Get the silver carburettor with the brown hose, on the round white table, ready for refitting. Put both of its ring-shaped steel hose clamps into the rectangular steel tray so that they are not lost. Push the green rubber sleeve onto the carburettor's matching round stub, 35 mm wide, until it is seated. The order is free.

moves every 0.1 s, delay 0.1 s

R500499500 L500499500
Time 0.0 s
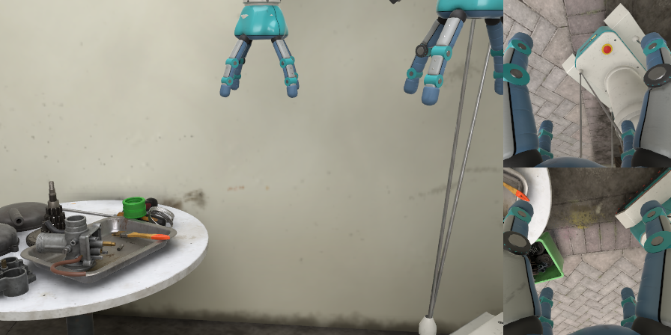C514 R504521465500600500562500422126t500427623i572500623m500572623r428500623e529448530 L559514395500600500438500578126t500573623i573500623m500427623r427500623e597441335

Re506507499
Re517517497
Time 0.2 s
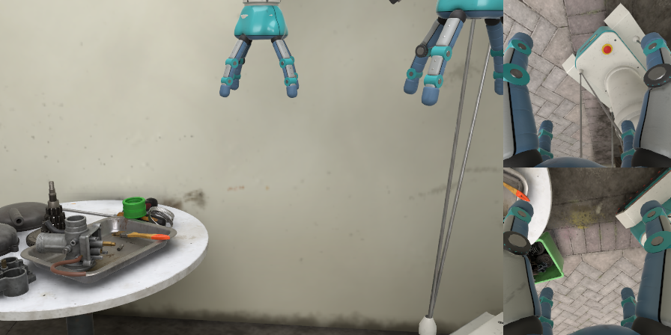C514 R504521465500600500562500422126t500427623i572500623m500572623r428500623e529448530 L559514395500600500438500578126t500573623i573500623m500427623r427500623e597441335

Re523523495
Re525524492
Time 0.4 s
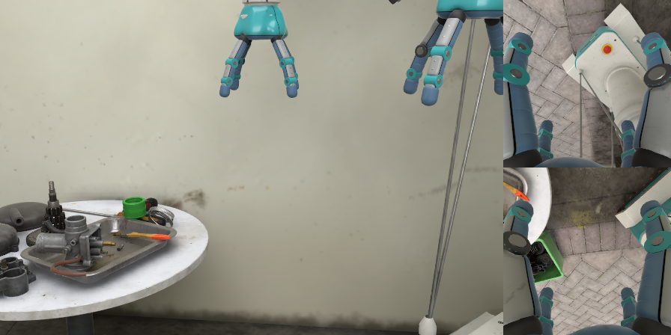C514 R504521465501600500562500422126t500427623i572500623m500572623r428500623e532452529 L559514394500600500438500578126t500573623i573500623m500427623r427500623e597441335

R500498500e525524490
Re525523488
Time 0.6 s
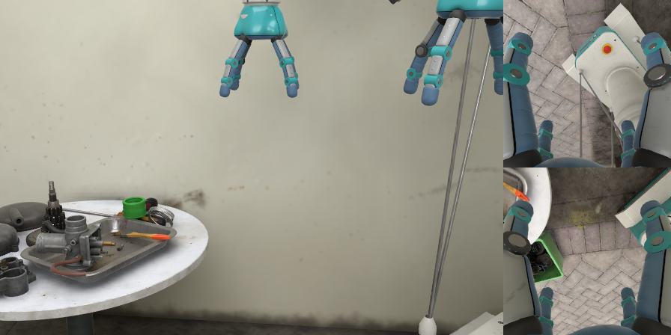C514 R504521465501600500562499422126t500427623i572500623m500572623r428500623e538457528 L559514395500600500438500578126t500573623i573500623m500427623r427500623e597441335

R500499500e521520488
Re512511492
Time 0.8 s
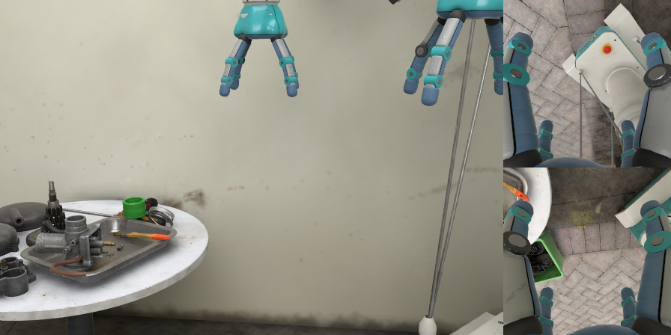C514 R504521465501600500562499422126t500427623i572500623m500572623r428500623e543462525 L559514395500600500438500578126t500573623i573500623m500427623r427500623e597441335

hold
hold
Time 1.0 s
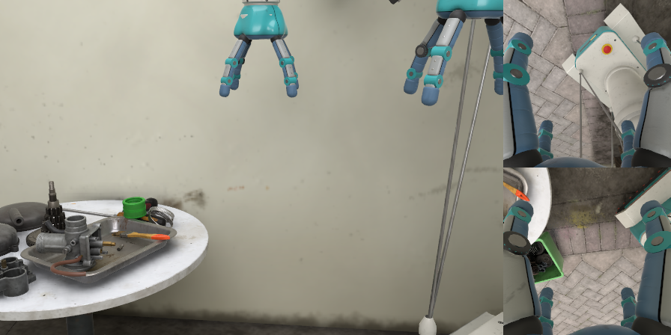C514 R504521465501600500562499422126t500427623i572500623m500572623r428500623e546465523 L559514395500600500438500578126t500573623i573500623m500427623r427500623e597441335

hold
R495497503500504501500t500507500i494500500m500494500r506500500
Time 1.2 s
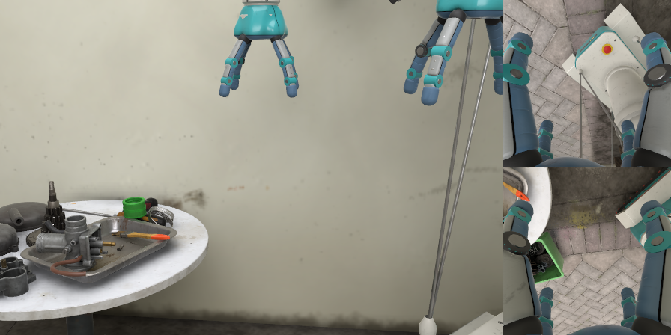C514 R504521465501600500562500422126t500427623i572500623m500572623r428500623e546465523 L559514395500600500438500578126t500573623i573500623m500427623r427500623e597441335

R490496506500508500500t500512500i488500500m500488500r512500500
R485495508500512500500
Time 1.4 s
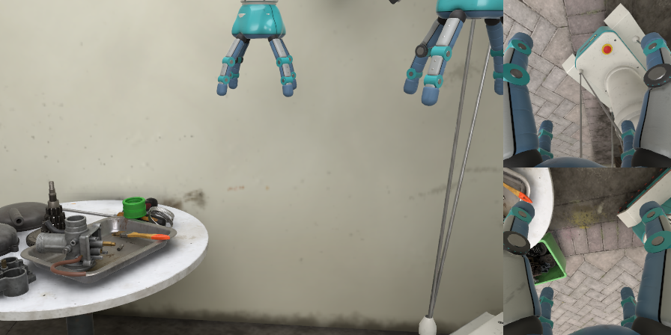C514 R502521466500600500559500419125t500431624i569500624m500569624r431500624e546465523 L559514395500600500438500578126t500573623i573500623m500427623r427500623e597441335

R481494509500515500500t500509499i490500499m500490499r510500499
R478493510500517500500t500506500i490500500m500490500r510500500
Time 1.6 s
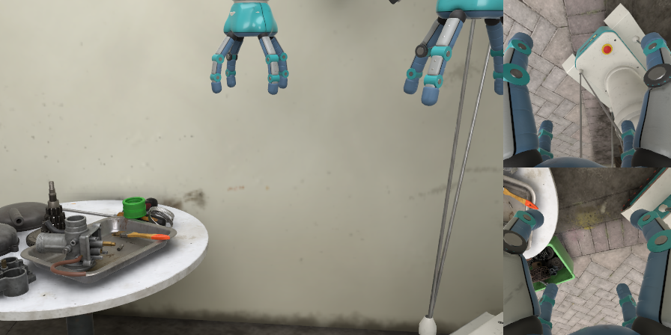C514 R498520467500600500550500414109t500439623i561500624m500561624r439500624e545465523 L559514395500600500438500578126t500573623i573500623m500427623r427500623e597441335

R478493511500517501500t500506500i489500500m500489500r511500500
R478493512500517501500t500505500i488500500m500488500r512500500
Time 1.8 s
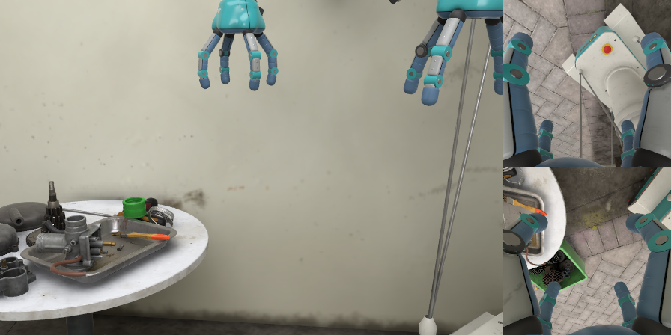C514 R493518470500600500539500408100t500443623i556500623m500556623r444500623e544465522 L559514395500600500438500578126t500573623i573500623m500427623r427500623e597441335

R478493512500517500500t500506500i490500500m500490500r510500500
R478493512500517500500t500507500i496500500m500496500r504500500
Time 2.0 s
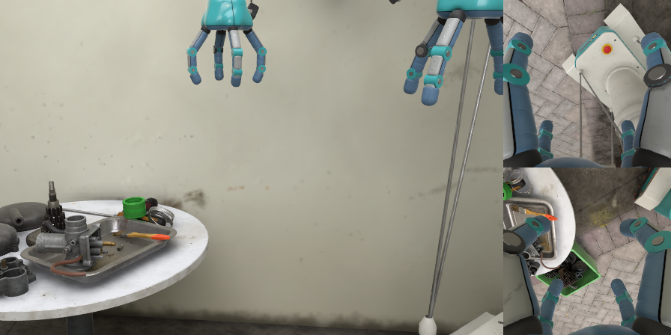C514 R489517472500600500526500404090t500446623i549500623m500549623r451500623e543465521 L559514395500600500438500578126t500573623i573500623m500427623r427500623e597441335

R478493513500517501500t500508500i496500500m500496500r504500500
R478493514500518501500t500502500i499500500m500499500r501500500e493501493
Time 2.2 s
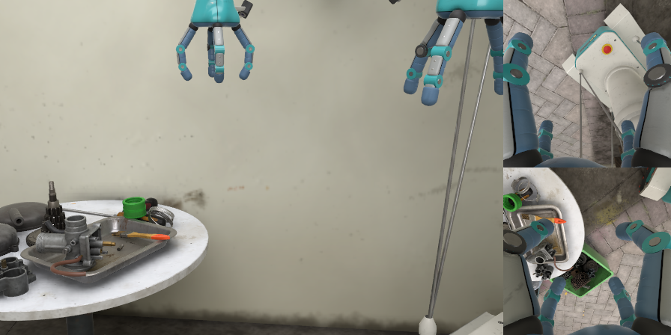C514 R484516475500600500513500401083t500450623i546500623m500546623r454500623e541464520 L559514395500600500438500578126t500573623i573500623m500427623r427500623e597441335

R478493515500517500500t500506500i484500498m500484498r516500498e492501492
R478493515500517500500t500501500i499500500m500499500r501500500
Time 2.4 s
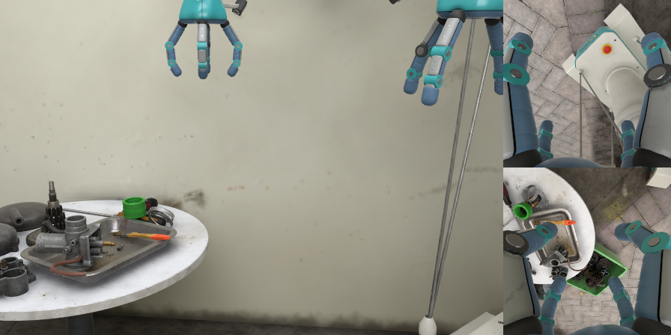C514 R479515478500600500500500400079t500452623i545500623m500545623r455500623e539464519 L559514395500600500438500578126t500573623i573500623m500427623r427500623e597441335

R478493516500517500500i498500500m500498500r502500500
R478492517500517501500t500502500i506500501m500506501r494500501
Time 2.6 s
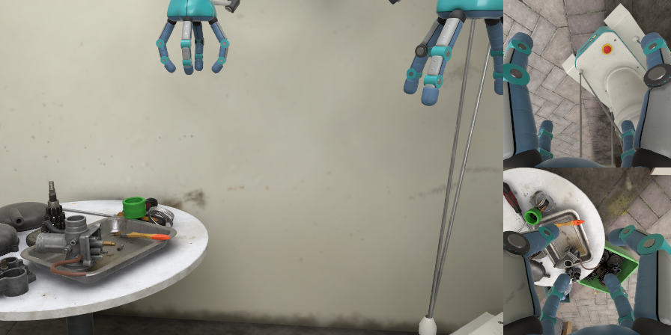C514 R474514481500600500487500401071t500455623i539500623m500539623r461500623e537464517 L559514395500600500438500578126t500573623i573500623m500427623r427500623e597441335

R479493519501518501500t500502500
R479493520500518500500
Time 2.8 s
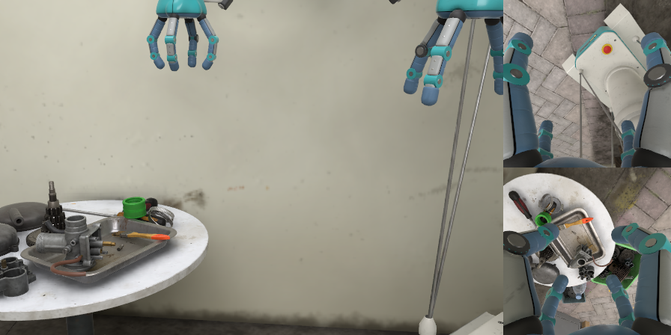C514 R469512485499600500474500404074t500455623i542500623m500542623r458500623e535463516 L559514395500600500438500578126t500573623i573500623m500427623r427500623e597441335

R479493520500517500500
R479492520500517500500
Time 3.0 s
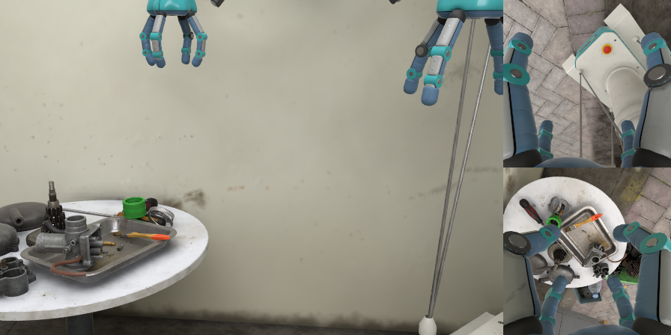C514 R464511490500600500461500408074t500456623i543500624m500543624r457500624e532462516 L559514395500600500438500578126t500573623i573500623m500427623r427500623e597441335

R479493521500517500500
R479493522500517501500
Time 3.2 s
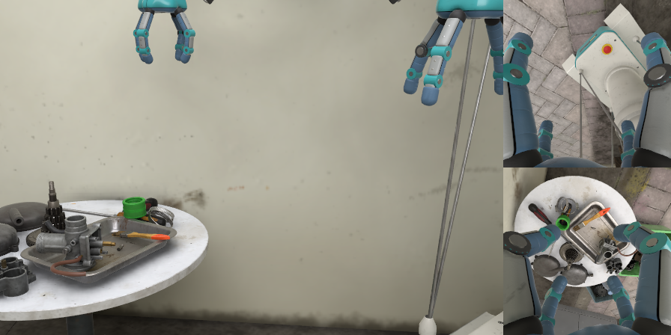C514 R459509494500600500449500414074t500456623i543500624m500543624r457500624e529461515 L559514395500600500438500578126t500573623i573500623m500427623r427500623e597441335

R479493521500517501500
R480493521500517500500
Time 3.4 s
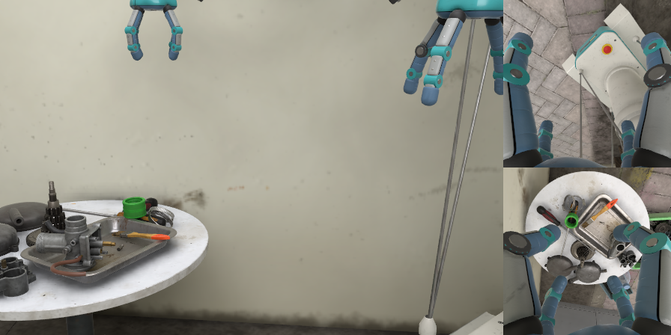C514 R455508499500600500438500421074t500456623i543500624m500543624r457500624e526459514 L559514395500600500438500578126t500573623i573500623m500427623r427500623e597441335

R482493519500515500500
R486494515500511500500
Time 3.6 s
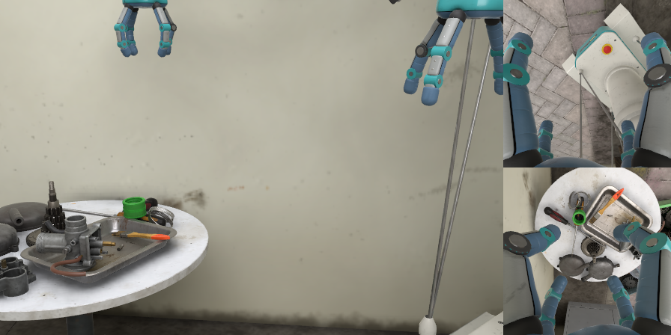C514 R450507503500600500429500430074t500456623i543500624m500543624r457500624e523456513 L559514395500600500438500578126t500573623i573500623m500427623r427500623e597441335

R491496510500508500500
R496498505
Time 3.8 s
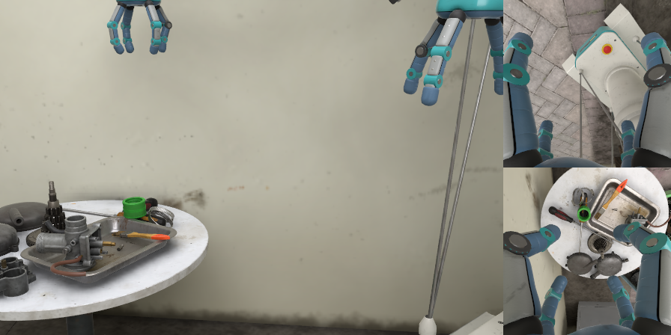C514 R447506506500600500424500436074t500456623i543500624m500543624r457500624e520454513 L559514395500600500438500578126t500573623i573500623m500427623r427500623e597441335

R499498502501501501500
R500498500
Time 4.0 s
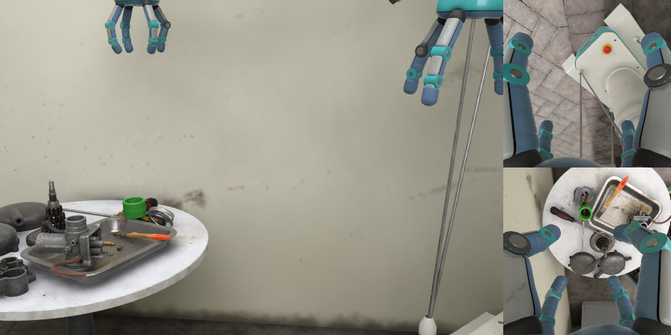C514 R447506507500600500422500437074t500456623i543500624m500543624r457500624e519453512 L559514395500600500438500578126t500573623i573500623m500427623r427500623e597441335

hold
hold
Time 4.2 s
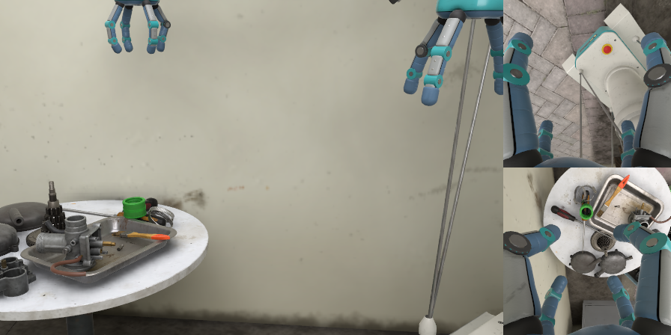C514 R447506507500600500422500437074t500456623i543500624m500543624r457500624e519453512 L559514395500600500438500578126t500573623i573500623m500427623r427500623e597441335

hold
hold
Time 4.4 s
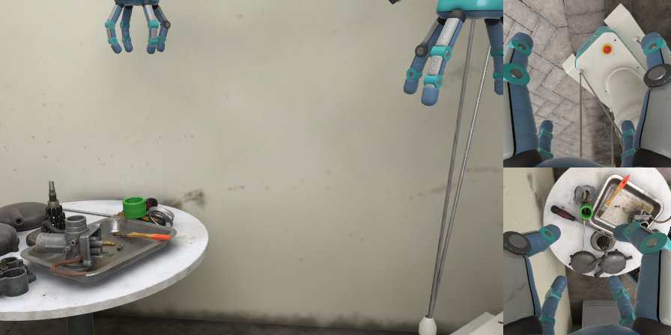C514 R447506507500600500422500437074t500456623i543500624m500543624r457500624e519453512 L559514395500600500438500578126t500573623i573500623m500427623r427500623e597441335

R500498501
hold
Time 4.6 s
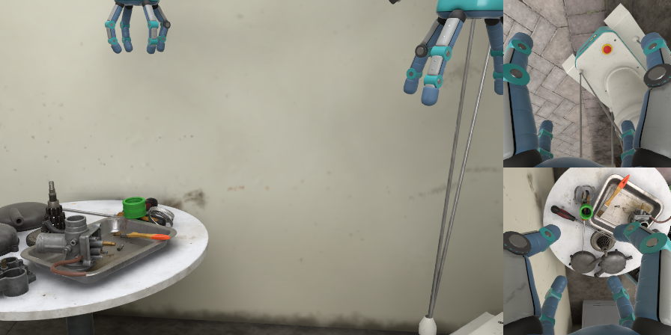C514 R447506507500600500422500437074t500456623i543500624m500543624r457500624e519453512 L559514395500600500438500578126t500573623i573500623m500427623r427500623e597441335

hold
R501498500
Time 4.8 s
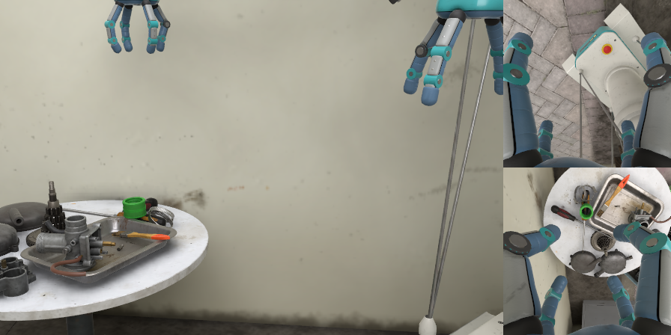C514 R447506507500600500422500437074t500456623i543500624m500543624r457500624e519453512 L559514395500600500438500578126t500573623i573500623m500427623r427500623e597441335

hold
R501500500 L501500501
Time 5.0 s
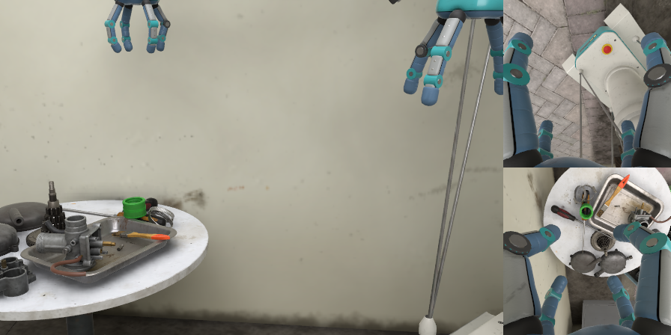C514 R447506507499600500422500437074t500456623i543500624m500543624r457500624e519453512 L559514395500600500438500578126t500573623i573500623m500427623r427500623e597441335

R500503500e500504499 L501503501e499504500
R500508501e499509500 L501507500e498508499
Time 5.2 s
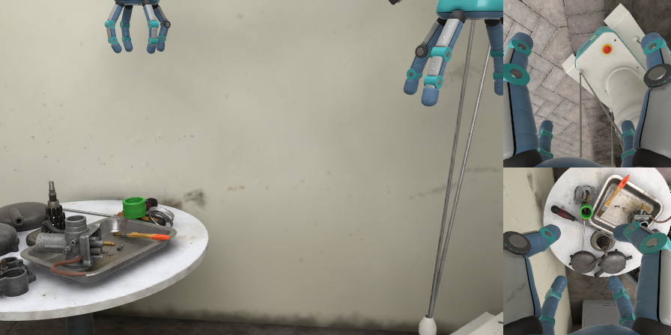C514 R447506507499600500422500437074t500456623i543500624m500543624r457500624e519453512 L559515395500600500438500578126t500573623i573500623m500427623r427500623e597441335

R501513500e500513502 L500512500e498512498
R501516500e500516503 L500516500e497516499
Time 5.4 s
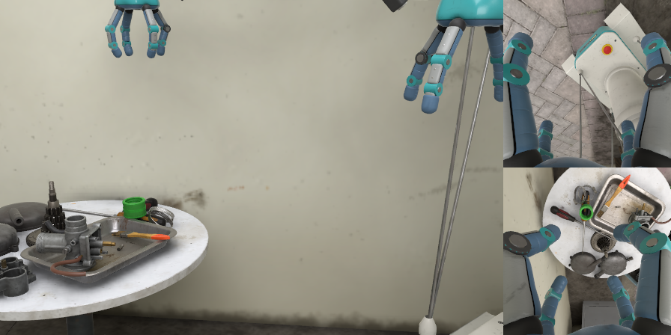C514 R447509507500600500422500437074t500456623i543500624m500543624r457500624e519455512 L559517395500600500438500578126t500573623i573500623m500427623r427500623e597443335

R500519501e499519502 L501520501e497519499
R501524501e499521501 L501523501e498523500
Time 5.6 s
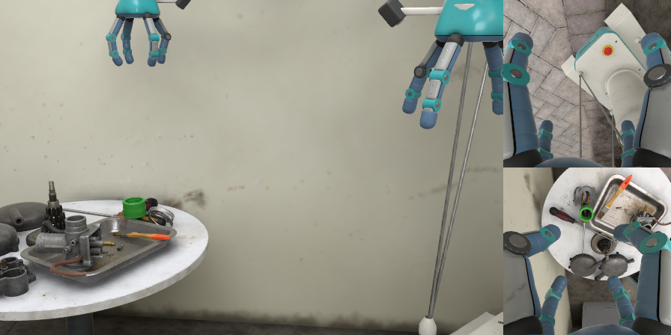C514 R447513507499600501422500437074t500456623i543500624m500543624r457500624e519459513 L559521395500600500438500578126t500573623i573500623m500427623r427500623e596446335

R501524500e500521500 L500523500e499523500
R501520500e499520501 L500521500e498521499
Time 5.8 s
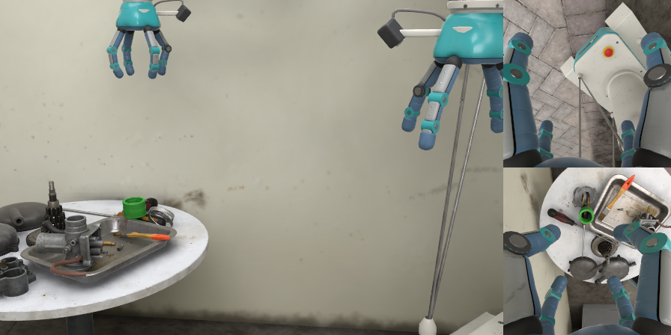C514 R447519507500600501422500437074t500456623i543500624m500543624r457500624e519463513 L559527395500600500438500578126t500573623i573500623m500427623r427500623e596451335

R501519500e499520501 L500519500500500500500e497520498
R500518501e499519501 L501518501e498520498
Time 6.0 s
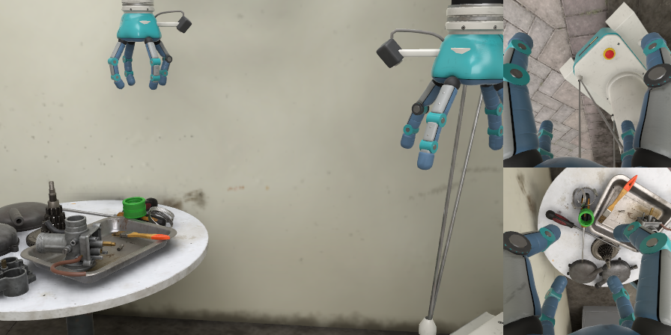C514 R447524507500600501422500437074t500456623i543500624m500543624r457500624e519468513 L559532395500600500438500578126t500573623i573500623m500427623r427500623e596456335

R501518500500500500500e499519501 L501518501e498521498
R501517500e499519502 L500517500e497520498
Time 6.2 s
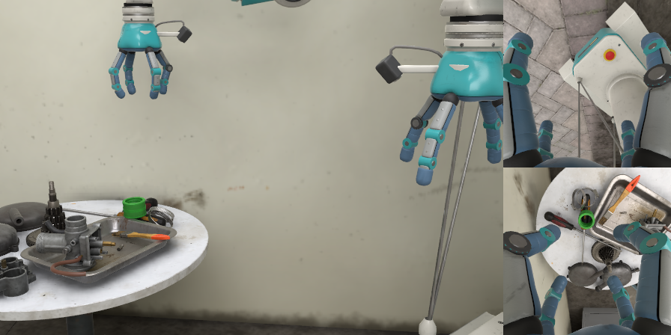C514 R447528507500600501422500437074t500456623i543500624m500543624r457500624e519472514 L559536395500600500438500578126t500573623i573500623m500427623r427500623e595460335

R501518501e499519502 L500518500e497520498
R500518501e499519501 L501518500e498521498
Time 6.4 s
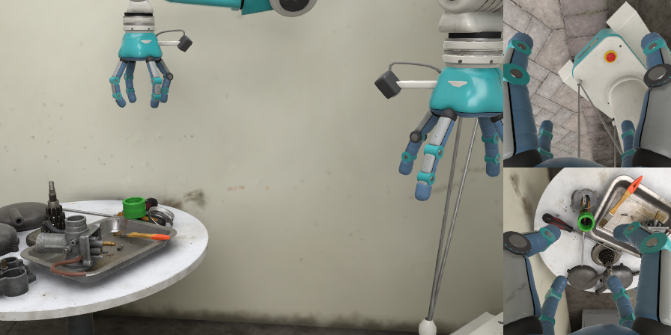C514 R447532507500600501422500437074t500456623i543500624m500543624r457500624e519476514 L559540395500600500438500578126t500573623i573500623m500427623r427500623e595465334

R500518500500500500500e499519501 L501518500e498521498
R500517500e499519501 L500517500e497520498
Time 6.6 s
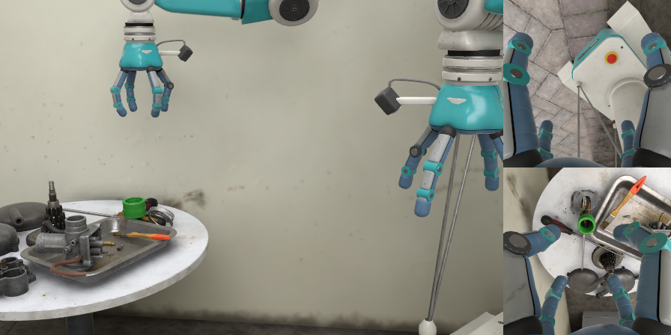C514 R447537507500600501422500437074t500456623i543500624m500543624r457500624e519481514 L560545395500600500438500578126t500573623i573500623m500427623r427500623e594470334

R501517500e499520502 L500517501e497521498
R501519500e500520502 L500519501e497523498
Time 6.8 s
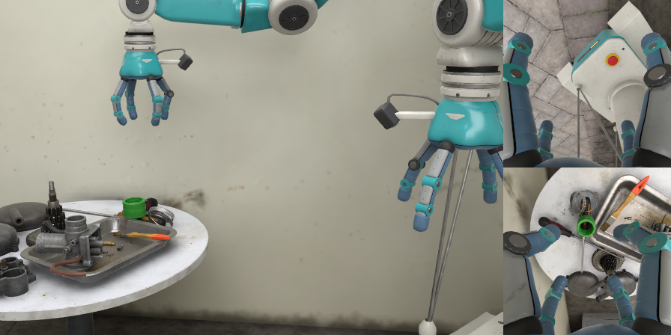C514 R447541507500600501422500437074t500456623i543500624m500543624r457500624e519485515 L559549395500600500438500578126t500573623i573500623m500427623r427500623e593474333

R500519500e499520501 L500519500e497522498
R500519500e499520501 L501519500500500499500e497522498
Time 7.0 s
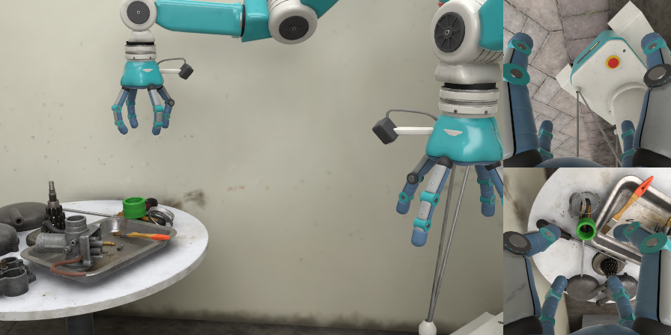C514 R447546507500600501422501437074t500456623i543500624m500543624r457500624e519489515 L559554395500600500438500578126t500573623i573500623m500427623r427500623e593479333

R500518500e499520502 L501518500e497522497
R501519501e500520502 L501519500e497523497
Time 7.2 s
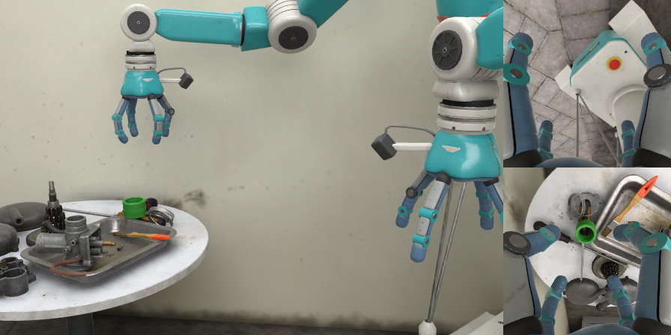C514 R447550507500600501422501437074t500456623i543500624m500543624r457500624e519494515 L560558395501600500438500578126t500573623i573500623m500427623r427500623e592484333

R501519501e500520502 L500519500e497523497
R500518500500500500500e499520502 L500518500e497522497
